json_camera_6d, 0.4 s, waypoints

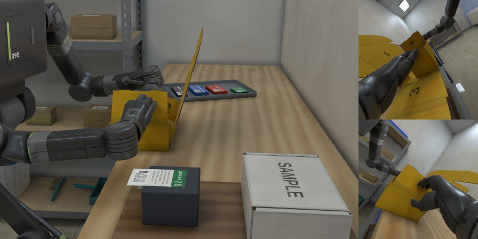R -110 12 1192, 12 33 94, 9 -94 32, 53, tips 21 33 125, 22 99 126, 4 102 125, -12 103 122, -28 101 104. L -114 -9 1493, -2 95 -33, -3 32 95, 30, tips 54 -104 74, 27 -144 97, 4 -153 102, -18 -145 97, -40 -122 85. Base. Camera 1302, 1 -95 -32
{"right": {"position": [-0.110, 0.012, 1.192], "rotation": [-0.989, -0.050, 0.141, 0.093, -0.943, 0.319], "gripper": 0.053, "thumb": [0.021, 0.033, 0.125], "index": [0.022, 0.099, 0.126], "middle": [0.004, 0.102, 0.125], "ring": [-0.012, 0.103, 0.122], "little": [-0.028, 0.101, 0.104]}, "left": {"position": [-0.114, -0.009, 1.493], "rotation": [-0.999, -0.034, -0.024, -0.033, 0.325, 0.945], "gripper": 0.030, "thumb": [0.054, -0.104, 0.074], "index": [0.027, -0.144, 0.097], "middle": [0.004, -0.153, 0.102], "ring": [-0.018, -0.145, 0.097], "little": [-0.040, -0.122, 0.085]}, "base": [0.000, 0.000, 0.000]}

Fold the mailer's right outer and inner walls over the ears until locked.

{"right": {"position": [-0.106, 0.024, 1.223], "rotation": [-0.995, -0.033, 0.098, 0.093, -0.699, 0.709], "gripper": 0.054, "thumb": [0.021, 0.032, 0.125], "index": [0.020, 0.104, 0.124], "middle": [0.004, 0.104, 0.125], "ring": [-0.012, 0.103, 0.122], "little": [-0.028, 0.102, 0.104]}, "left": {"position": [-0.113, -0.004, 1.495], "rotation": [-0.998, -0.053, -0.033, -0.048, 0.314, 0.948], "gripper": 0.030, "thumb": [0.054, -0.104, 0.076], "index": [0.027, -0.143, 0.097], "middle": [0.005, -0.153, 0.102], "ring": [-0.018, -0.145, 0.097], "little": [-0.041, -0.119, 0.090]}, "base": [0.000, 0.000, 0.000]}
